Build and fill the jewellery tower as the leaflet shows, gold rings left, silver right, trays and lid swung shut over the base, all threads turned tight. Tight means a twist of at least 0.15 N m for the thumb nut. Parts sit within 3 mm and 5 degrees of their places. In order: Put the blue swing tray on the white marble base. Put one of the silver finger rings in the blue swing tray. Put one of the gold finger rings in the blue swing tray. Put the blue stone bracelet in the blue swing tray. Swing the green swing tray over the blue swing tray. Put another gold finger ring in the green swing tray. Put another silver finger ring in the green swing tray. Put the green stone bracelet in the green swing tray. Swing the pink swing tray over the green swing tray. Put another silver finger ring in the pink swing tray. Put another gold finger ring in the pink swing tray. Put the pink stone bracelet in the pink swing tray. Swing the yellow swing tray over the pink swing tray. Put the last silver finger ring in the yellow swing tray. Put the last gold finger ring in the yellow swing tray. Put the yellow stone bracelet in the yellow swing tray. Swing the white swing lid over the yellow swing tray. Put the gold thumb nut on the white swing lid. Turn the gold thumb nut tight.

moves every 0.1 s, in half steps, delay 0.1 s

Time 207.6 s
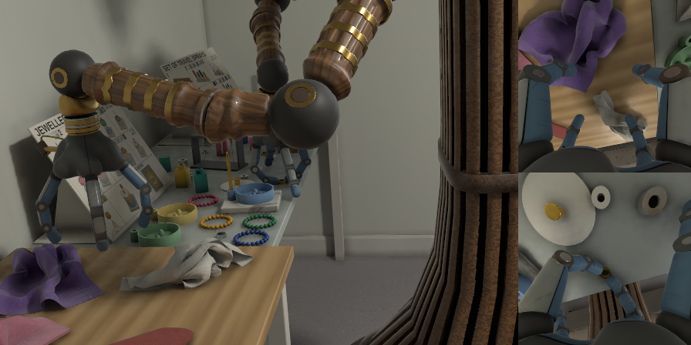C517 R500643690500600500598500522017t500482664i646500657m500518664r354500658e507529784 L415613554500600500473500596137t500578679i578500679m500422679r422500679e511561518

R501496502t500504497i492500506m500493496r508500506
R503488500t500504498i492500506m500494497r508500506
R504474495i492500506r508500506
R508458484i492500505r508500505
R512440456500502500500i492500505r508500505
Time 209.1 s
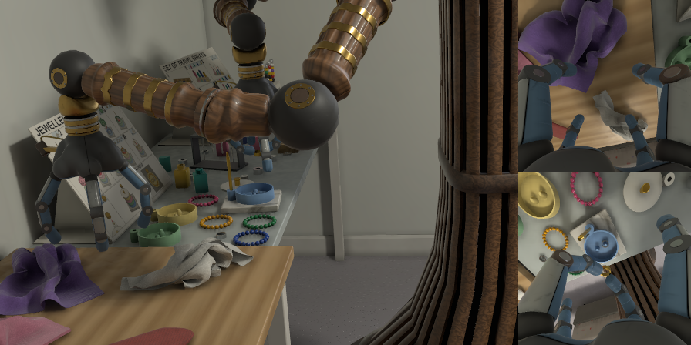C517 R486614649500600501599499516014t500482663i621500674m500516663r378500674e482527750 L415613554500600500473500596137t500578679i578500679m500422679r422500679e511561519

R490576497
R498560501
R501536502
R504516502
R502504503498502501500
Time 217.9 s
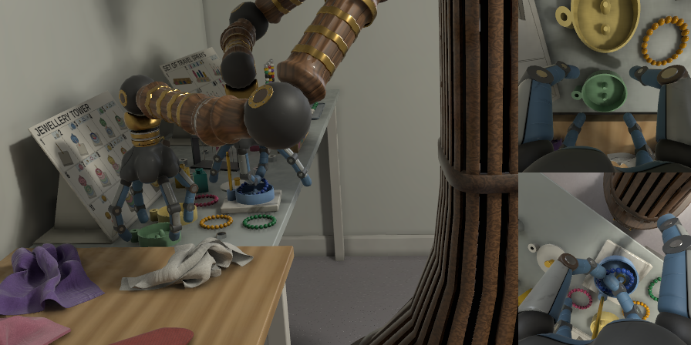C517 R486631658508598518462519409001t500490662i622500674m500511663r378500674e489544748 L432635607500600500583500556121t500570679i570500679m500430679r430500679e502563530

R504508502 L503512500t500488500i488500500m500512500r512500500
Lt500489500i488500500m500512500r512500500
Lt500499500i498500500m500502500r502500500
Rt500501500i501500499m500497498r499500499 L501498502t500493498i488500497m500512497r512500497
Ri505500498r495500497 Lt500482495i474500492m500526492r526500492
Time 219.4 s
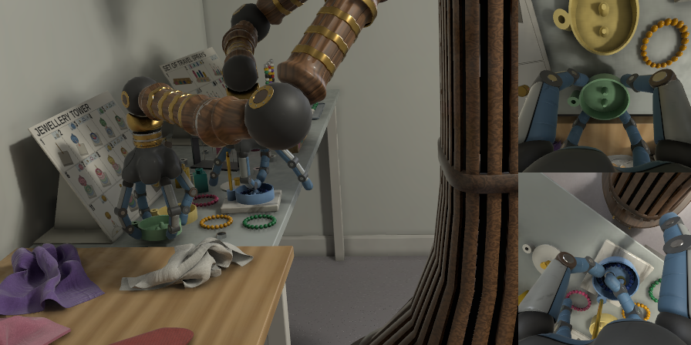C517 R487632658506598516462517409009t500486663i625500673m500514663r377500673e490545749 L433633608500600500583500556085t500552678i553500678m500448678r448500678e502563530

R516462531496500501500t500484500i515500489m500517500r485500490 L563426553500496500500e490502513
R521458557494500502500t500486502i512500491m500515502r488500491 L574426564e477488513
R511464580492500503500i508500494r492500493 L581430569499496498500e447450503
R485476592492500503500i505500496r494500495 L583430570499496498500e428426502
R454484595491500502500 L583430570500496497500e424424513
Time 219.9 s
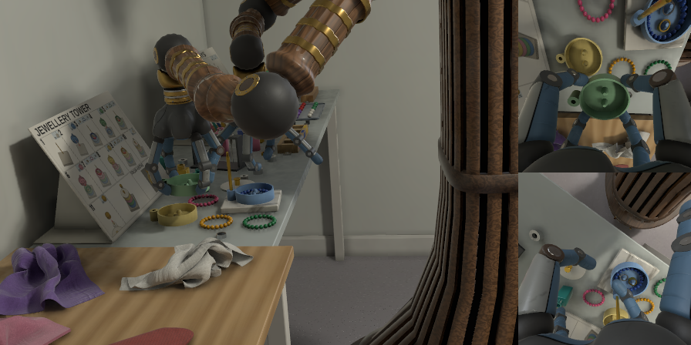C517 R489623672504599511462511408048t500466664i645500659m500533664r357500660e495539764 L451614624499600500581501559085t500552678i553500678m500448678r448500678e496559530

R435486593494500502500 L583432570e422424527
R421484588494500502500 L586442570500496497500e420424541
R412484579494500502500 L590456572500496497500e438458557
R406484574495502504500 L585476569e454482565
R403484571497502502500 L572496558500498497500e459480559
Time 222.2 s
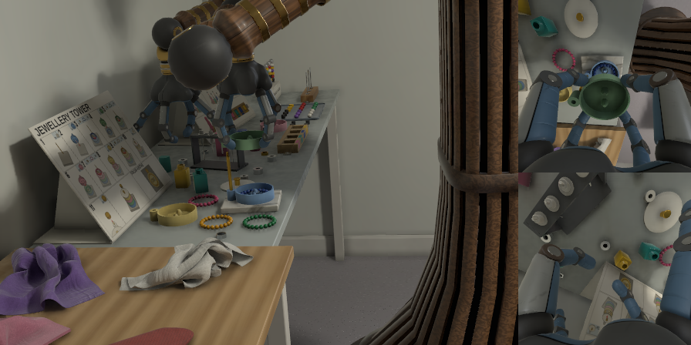C517 R435614715500600500462500407049t500465664i646500658m500534664r354500658e506520788 L484602652500600500578500563085t500552678i553500678m500448678r448500678e471540549

R502498499
hold
L503500498
L503506498
L505516496
L503522498
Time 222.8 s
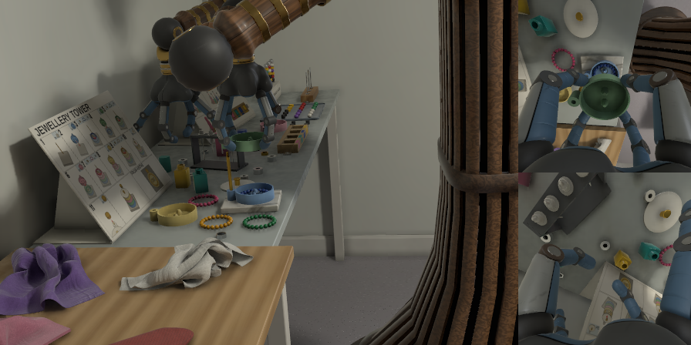C517 R435614715500600500462500407049t500465664i646500658m500534664r354500658e506520788 L484604651500600500578500563085t500552678i553500678m500448678r448500678e472541548

L502524499
L502530499
L503542498e508512497
L503556498i462500485r538500485e512518496
L502564499e515524496
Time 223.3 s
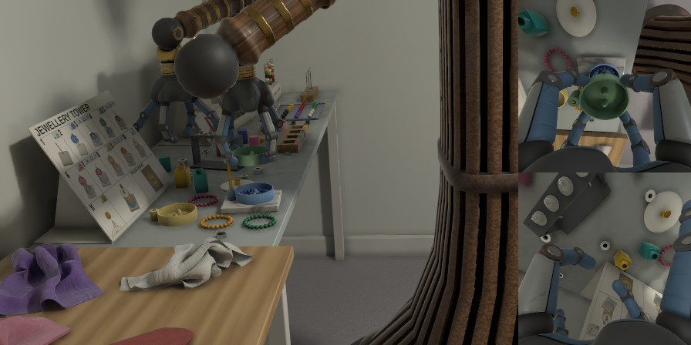C517 R435614715500600500462500407049t500465664i646500658m500534664r354500658e506520788 L484613651500600500578500563085t500552678i553500678m500448678r448500678e474543548

L502560499e515522496
L500550497e513518497
L502536499e509512498
L503522498
L502514499
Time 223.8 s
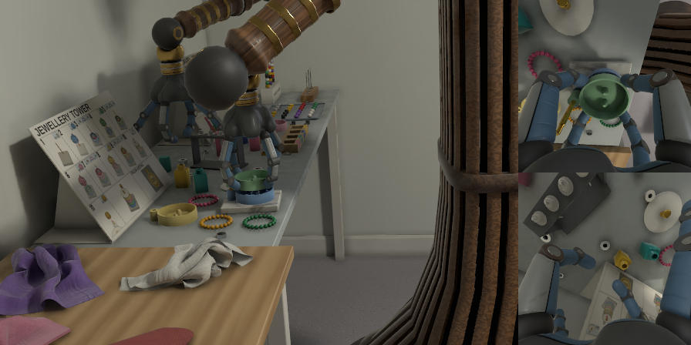C517 R435614715500600500462500407049t500465664i646500658m500534664r354500658e506520788 L484627651500600500578500563085t500552678i553500678m500448678r448500678e477549548

L502510499
hold
L502500499
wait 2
Lt500480494i470500490m500529490r529501490
Lt500493499i489500498m500510498r510500498
Lt500501500i501500500m500499500r499500500
Lt500501500i501500500m500499500r499500500
Lt500502500i501500500m500499500r499500500
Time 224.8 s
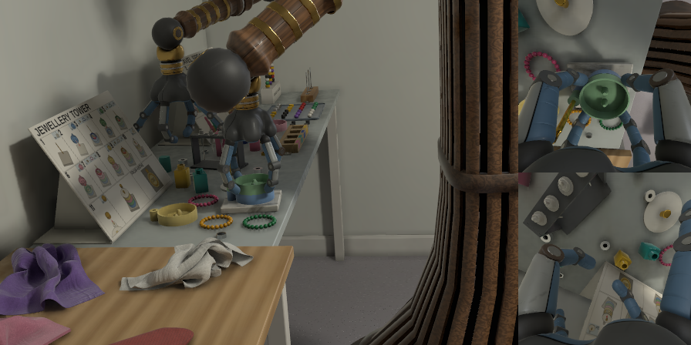C517 R435614715500600500462500407049t500465664i646500658m500534664r354500658e506520788 L484628651500600500578500563090t500555678i555500679m500445678r446500678e478550548

Lt500502500i501500500m500499500r499500500
Lt500503500i503500500m500497500r497500500
Li503500500m500497500r497500500
Li503500500m500497500r497500500
Lt500501500m500498500r498500500
Lt500501500r498500500
Lt500501500i501500500m500499500
Lt500501500
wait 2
Lt500503501i505500501m500497501r495500501
Lt500515504i523500503m500485504r477500503
Lt500533504i550500500m500468504r446500498
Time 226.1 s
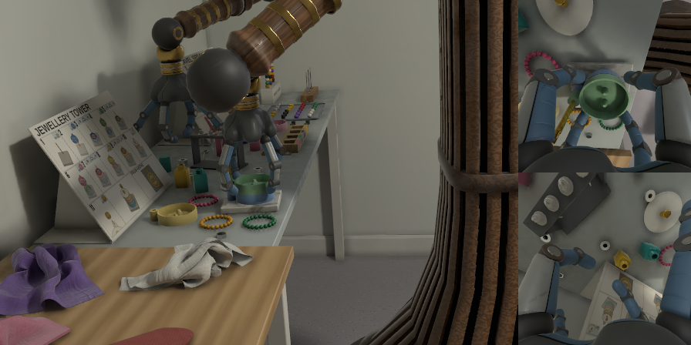C517 R435614715500600500462500407049t500465664i646500658m500534664r354500658e506520788 L484629651500600500578500563102t500561679i562500679m500439679r438500679e478550548

Lt500541500i566500488m500458500r430500485
Lt500532497i555500481m500465496r441500477
Lt500518497i536500480r473500485
Lt500508498i519500486r486500489
Lr492500494
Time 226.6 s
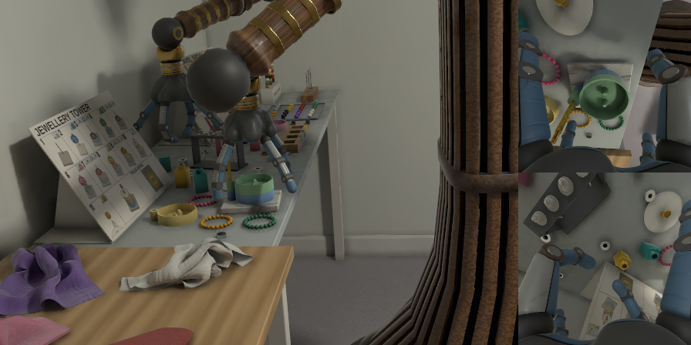C517 R435614715500600500462500407049t500465664i646500658m500534664r354500658e506520788 L484629651500600500578500563195t500609680i640500663m500392679r362500663e478550548

Lt500500499r495500496
R505494506502506499500t500497504m500506507 L500492497t500489500i502500498m500506500r498500498
R509488521504514499500t500489514m500511515 L500480497t500487500m500511500
R507480542508528497500t500484513m500515513 L499470496t500489500m500512500
R503472566510540493500t500484508m500514507e507480512 L497466490t500493500m500511500
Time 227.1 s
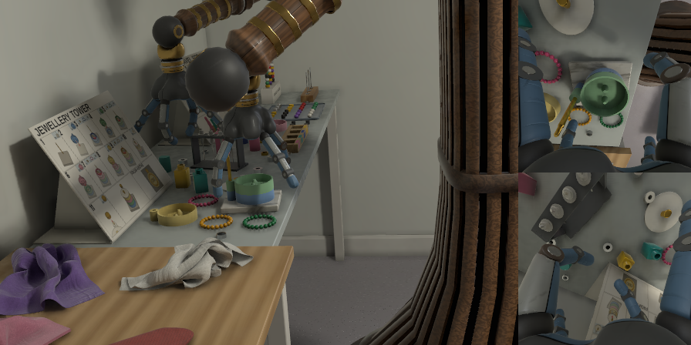C517 R436613719501600502455502411066t500458674i646500658m500543675r354500658e507519789 L484626651500600500578500563179t500599679i644500660m500400679r355500658e478549548

R487472583511548492500e500478507 L492464483t500495500m500511500
R469480591513552490500e490484497 L486460475t500496500m500511500
R455502592512550489500e475496481 L478466464t500494500m500511500
R441528588509544488500 L471476452t500493500m500511500
R438548577507538490500 L466484443t500492500m500511500e512468446
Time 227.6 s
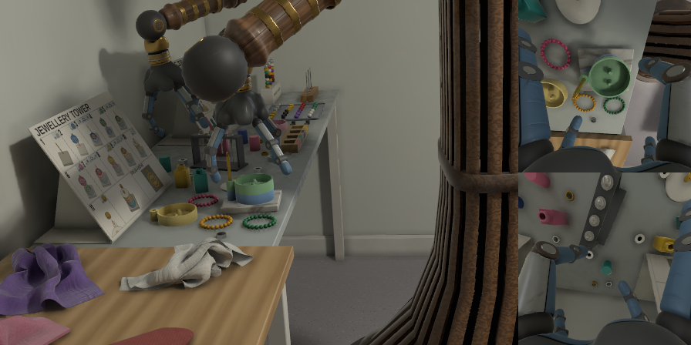C517 R428610742513599509421515440089t500445679i646500658m500554679r354500658e507515790 L480616644500600500578500563153t500589679i643500660m500417679r354500657e477544542

R438558567507534492500 L463490438t500492500m500511500e515468443
R444558558506528495500 L462494436t500492500m500512500e520472444
R452554546506520498500 L462498436t500492500m500512500e524476446
R464548532504514499500 L462498433t500492500m500512500e526476448
R478534517504508502500 L461498432t500492500m500512500e525474451
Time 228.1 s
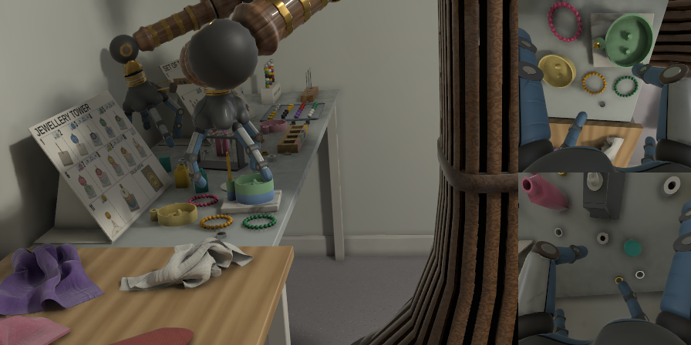C517 R413625759523597507410524465089t500445679i646500658m500554679r354500658e496523775 L469615628500600500578500563123t500576679i643500660m500434679r354500657e483536526

R490520507504504502500 L459498433t500492500m500512500e526474452
R497508502 L459498433t500489500m500512500e527478457
L459498433t500488500m500513498e525478461
L460498435t500488500m500513493e523478465
L462498436t500487499m500512489e523478467
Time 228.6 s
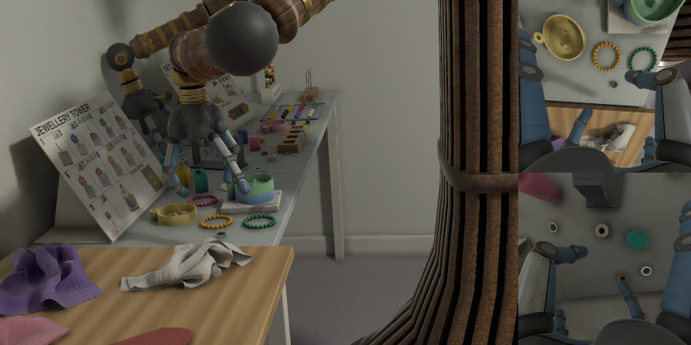C517 R410629761523597508408525468089t500445679i646500658m500554679r354500658e492525769 L457615609500600500578500563088t500560679i643500660m500453678r354500657e491530513

L461498439t500487498m500511486e521482471
L465498444t500487494m500511491e517484477
L470498450t500489491m500504495e514486482
L476496458t500490489m500503499
L481498469t500488489m500503499
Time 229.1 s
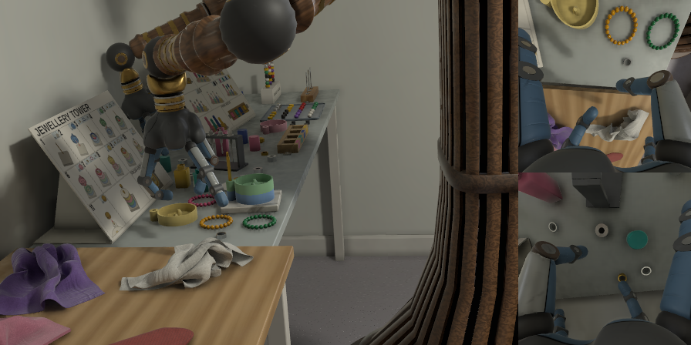C517 R410629761523597508408524468089t500445679i646500658m500554679r354500658e492525770 L447614593500600500578500563050t500538669i643500660m500468663r354500657e498524504

L487498477t500493497i502500498m500503499r500500501
L489498483t500504504m500501500
L493498488t500503501m500501500
Lt500498496i503500497
Lt500495495
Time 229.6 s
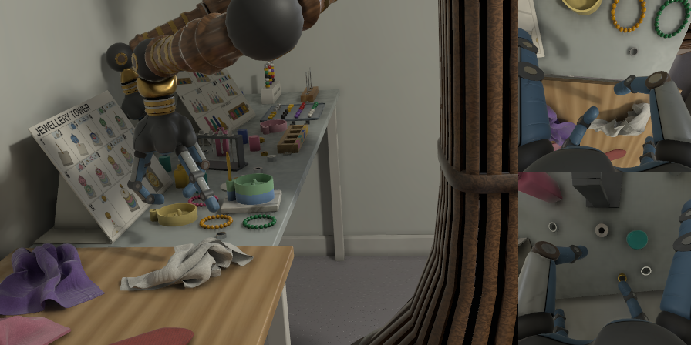C517 R410629761523597508408524468089t500445679i646500658m500554679r354500658e492525770 L444614588500600500578500563043t500534665i642500661m500471663r354500658e500523502

Lt500496497
Lt500497499r500500499
hold
Li505500496
hold
Lr499500500
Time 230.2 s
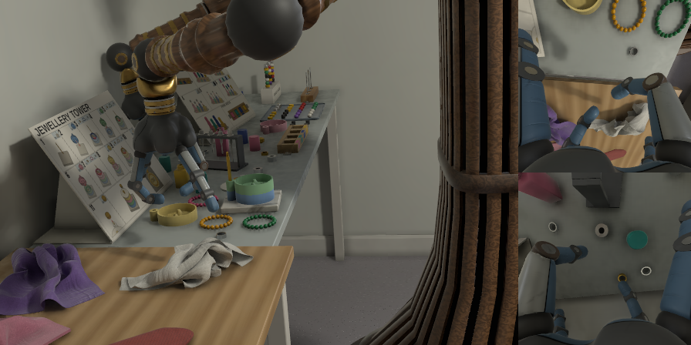C517 R410629761523597508408524468089t500445679i646500658m500554679r354500658e492525770 L444614588500600500578500563038t500529663i644500659m500471663r355500657e500523502

Li501500499r500500501
Lr500500501
L501498502
hold
hold
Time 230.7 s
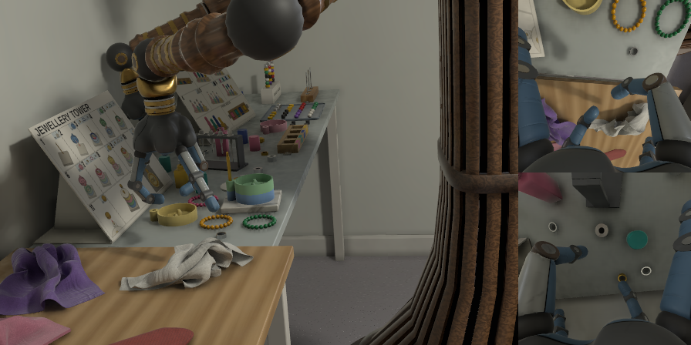C517 R410629761523597508408524468089t500445679i646500658m500554679r354500658e492525770 L444614588500600500578500563038t500529663i646500657m500471663r354500658e500523502

R500512500
R500524500
R502526499
R502520499
R502514499
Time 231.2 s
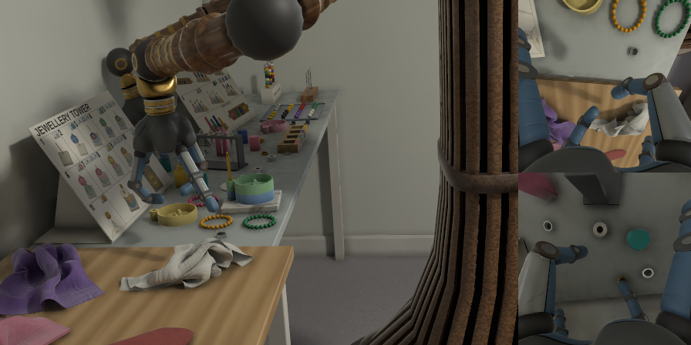C517 R410633761523597508408524468089t500445679i646500658m500554679r354500658e491528767 L444614588500600500578500563038t500529663i646500657m500471663r355500659e500523502

R506508501
R517504499
R529500498
R534498499
R534498499m500501500e516498521
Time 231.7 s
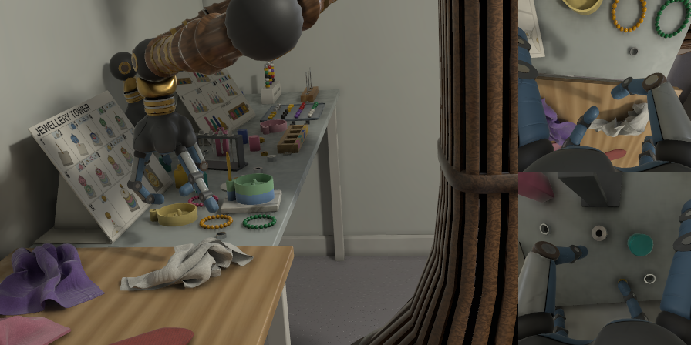C517 R412636760522597508408524468089t500445679i646500658m500554679r354500658e494529770 L444614588500600500578500563038t500529663i646500657m500471663r355500659e500523502

R522494499m500501500
R507486500m500501500
R503476500
R503468500
R503476500
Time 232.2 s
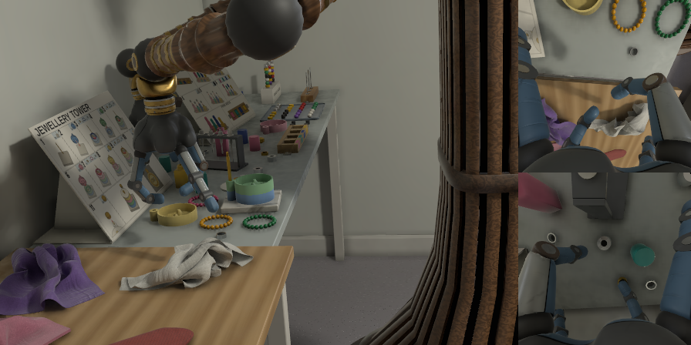C517 R417632760523597509408524468090t500445679i646500658m500555679r354500658e497527776 L444614588500600500578500563038t500529663i646500657m500471663r355500659e500523502

hold
hold
hold
R487502493497500510500t500503500m500497500
R470508487493502520500t500508500m500492500
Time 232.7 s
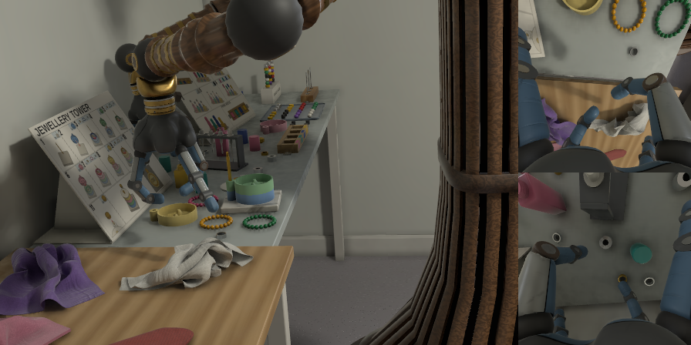C517 R417630760523597508408524468090t500445679i646500658m500555679r354500658e497526776 L444614588500600500578500563038t500529663i646500657m500471663r355500659e500523502

R459518486491504527500t500512496m500488496
R453528485490504530500t500512492m500488493e511522502
R466528488493504523500t500510490m500490490
R484522495495502514500t500505494
R496512498t500505493m500495493
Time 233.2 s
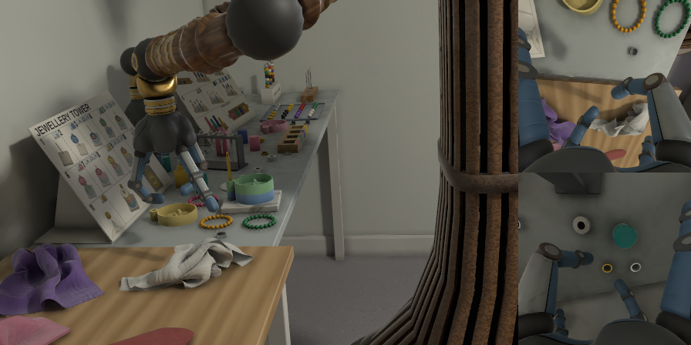C517 R405636756502600500405502470057t500462669i646500658m500539670r354500658e501531777 L444614588500600500578500563038t500529663i646500657m500471663r355500659e500523502

Rt500503499m500498500 L503498500
Rt500502500i494500505m500495499r506500505
R503498500t500499500i501500500m500499498r499500500
Rt500500499i501500499m500500499r499500499
Rt500501499i498500502m500497497r502500502
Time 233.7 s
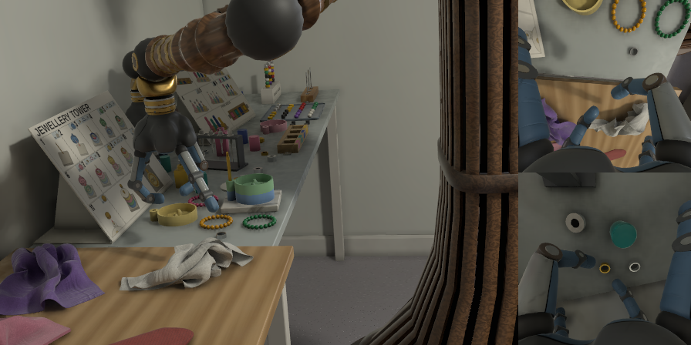C517 R405638756500600500405500470049t500465667i643500660m500534666r357500660e502532778 L444614588500600500578500563038t500529663i646500657m500471663r355500659e500523502

Rt500500498i502500499m500500499r499500499
Rt500501499i500500501m500499499r500500501
R503500500t500501498i502500498m500500498r497500498
R500508500t500507498m500494498
R498518501t500511498m500490499
R498520501m500488500
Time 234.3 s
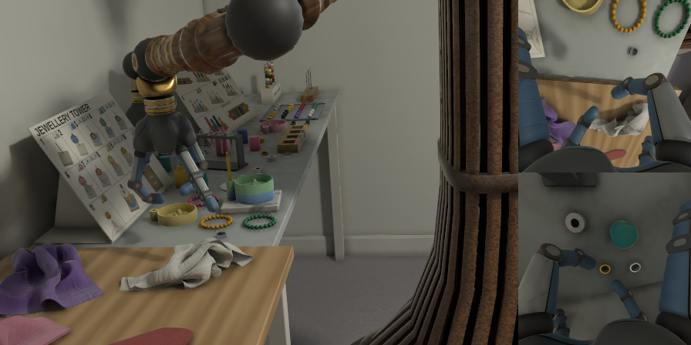C517 R405639756500600500405500470044t500468664i643500660m500532663r355500658e501532777 L444614588500600500578500563038t500529663i646500657m500471663r355500659e500523502

R500518500m500488500
R502512499t500506500m500494499
R503506500m500495499
R503502500t500505500
Rt500500499m500499499
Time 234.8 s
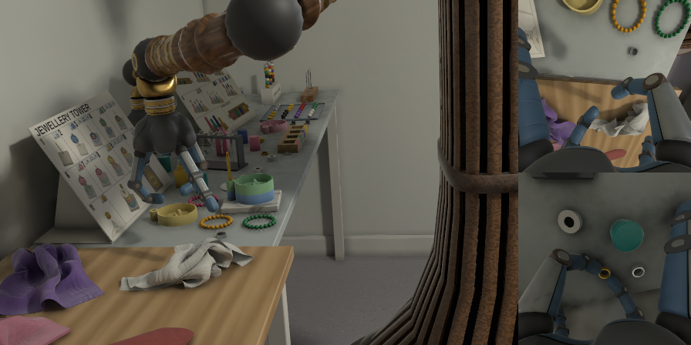C517 R404643756500600500405500470018t500480663i642500661m500518663r354500658e501535775 L444614588500600500578500563038t500529663i646500657m500471663r355500659e500523502

Rt500501498i502500498m500496497r503500503
Rt500502498i498500502m500495497r507500506
Ri495500504r507500506
Ri495500504r508500506
R503496500i495500504r508500506
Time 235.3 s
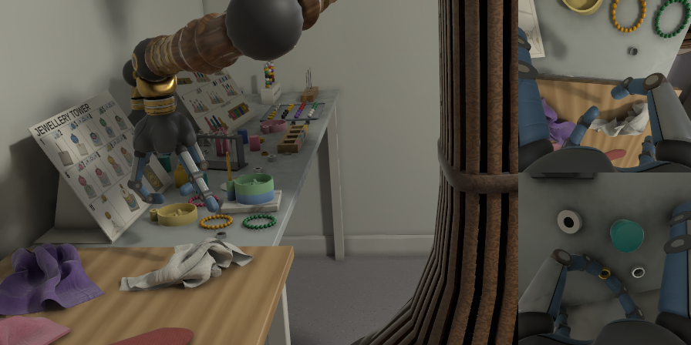C517 R404643756500600500405500470016t500481662i638500665m500517662r360500663e501535775 L444614588500600500578500563038t500529663i646500657m500471663r355500659e500523502

R503492500i496500503r508500506
R503480500i496500503r508500505
R503464500
R503438498t500503499r504500503e499468516
R506410495r506500503e502452526
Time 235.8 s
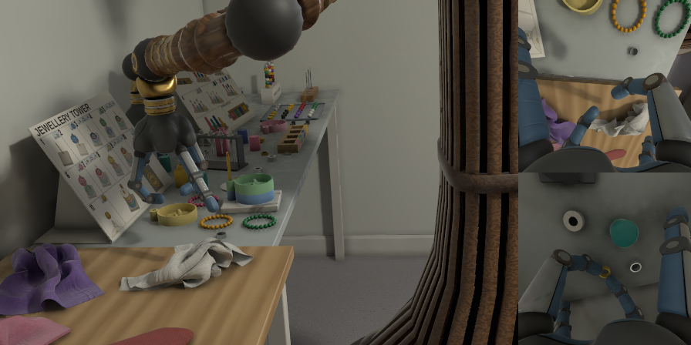C517 R404638756500600500405500470015t500481662i633500668m500516662r372500671e501533777 L444614589500600500578500563038t500529663i646500657m500471663r355500659e500523502

R516390491r504500502e509446536
R530386480t500503498m500496498r501500500e513448537
R549402462r503500501e521456537
R572430440e528474534
R587458423e528492527
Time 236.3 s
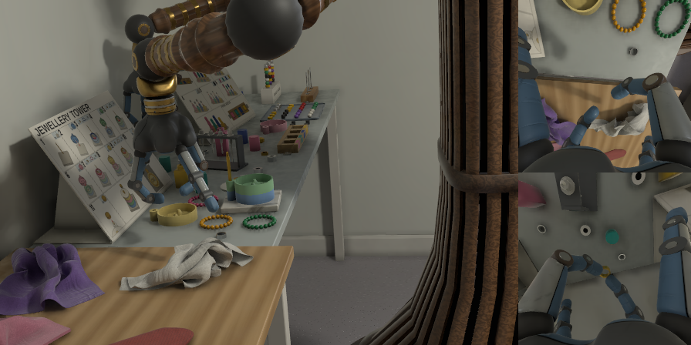C517 R412611750499600500405499470015t500482663i632500669m500516663r377500673e507519788 L444614588500600500578500563038t500529663i646500657m500471663r355500659e500523502

R591476415499502498500e526500521
R592486410e516506511
R591488405e508508504
R589488402e500510497
R586488402
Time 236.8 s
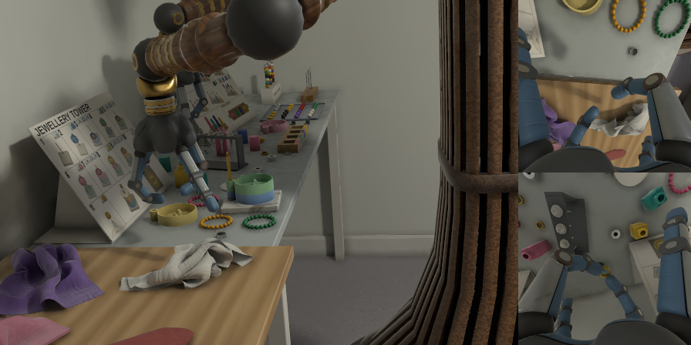C517 R437605726498600501404499471015t500482662i632500669m500516663r379500674e514518795 L444614589500600500578500563038t500529663i646500657m500471663r355500659e500523502

R582488400
R580490397
R576490395e463516465
R573488391499502498500e454514457
R568486391e450518448
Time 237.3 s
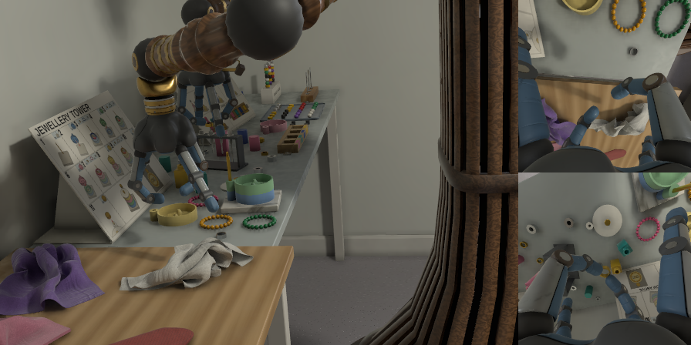C517 R460602696499600500404499472015t500482662i632500669m500516663r379500674e508523788 L444614588500600500578500563038t500529663i646500657m500471663r355500659e499523502

R565488390e447524437
R562488387e443524428
R560490387499500498500e440524418
R554496386e441526409
R550508387499500498500e447532404
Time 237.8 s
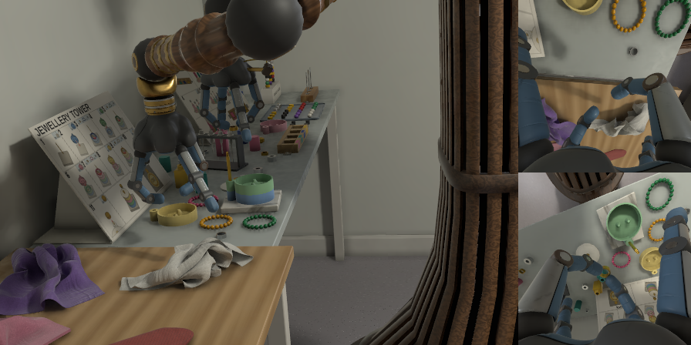C517 R476600665499600500404500473015t500482662i632500669m500516663r379500674e492529767 L444614588500600500578500563038t500529663i646500657m500471663r355500659e499523502

R542534403e463538412
R531570431e486546435
R520588460e504548462
R509584483e514544482
R503566498e514530495
